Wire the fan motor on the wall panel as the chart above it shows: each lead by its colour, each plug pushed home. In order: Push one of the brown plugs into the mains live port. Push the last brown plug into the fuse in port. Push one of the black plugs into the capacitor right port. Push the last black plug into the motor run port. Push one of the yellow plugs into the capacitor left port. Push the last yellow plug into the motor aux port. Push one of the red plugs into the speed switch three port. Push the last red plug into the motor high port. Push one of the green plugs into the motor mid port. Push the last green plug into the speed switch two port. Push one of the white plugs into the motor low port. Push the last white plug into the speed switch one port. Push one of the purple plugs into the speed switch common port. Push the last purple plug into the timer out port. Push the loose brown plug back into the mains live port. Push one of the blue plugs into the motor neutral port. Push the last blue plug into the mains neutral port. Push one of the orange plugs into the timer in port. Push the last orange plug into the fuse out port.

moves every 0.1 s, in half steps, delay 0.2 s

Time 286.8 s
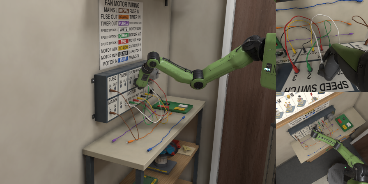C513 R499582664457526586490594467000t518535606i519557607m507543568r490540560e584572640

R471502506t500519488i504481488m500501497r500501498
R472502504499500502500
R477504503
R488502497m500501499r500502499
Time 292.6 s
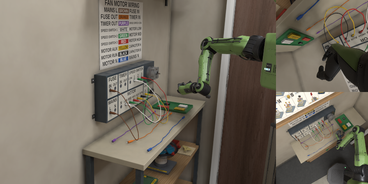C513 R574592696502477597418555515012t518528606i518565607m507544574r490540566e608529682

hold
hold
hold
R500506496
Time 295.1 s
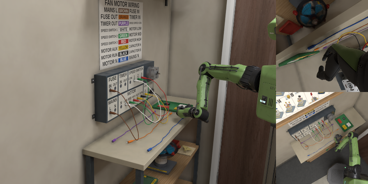C513 R575630696502476597418555515012t518528606i518565607m507544574r490540566e608567682

R505504519501506510500
R504500540503514518500
R490482559516518512500
R474462571527518502500
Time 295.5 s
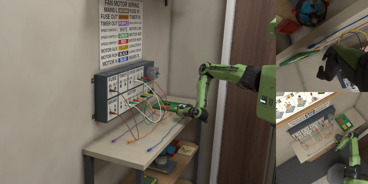C513 R575630700509475597415549520012t518528606i518565607m507544574r490540566e609567683

R466450575525526513500
R466448573512534531500
R468470565491536541500
R466496552475530546500
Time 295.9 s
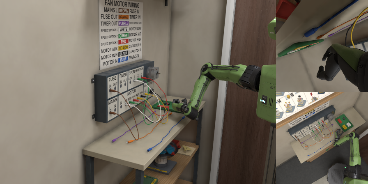C513 R571622714527463589417538541012t518528606i518565607m507544574r490540566e611568684

R459524529463518546500
R452546506459510545500
R446556489457504549500
R441560478458500550500
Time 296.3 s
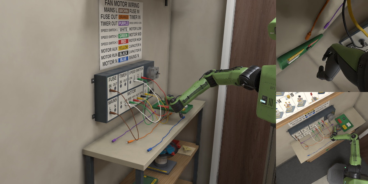C513 R562626723554499584417518553012t518528606i518565607m507544574r490540566e617583684

R443560475465494551500
R447556475470492550500
R452540490476490537500
R457524505483488520500
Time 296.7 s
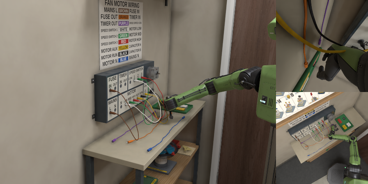C513 R550639720547535581413503550012t518528606i518565607m507544574r490540566e617591681

R474510508
hold
hold
R504498498500498500500
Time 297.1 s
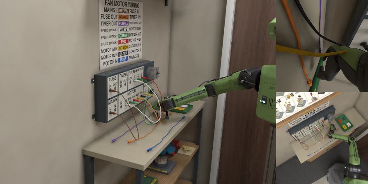C513 R542645720537549579411496545012t518528606i518565607m507544574r490540566e616594679

hold
R501498498
R490502505496498502500
R477506512492496502500
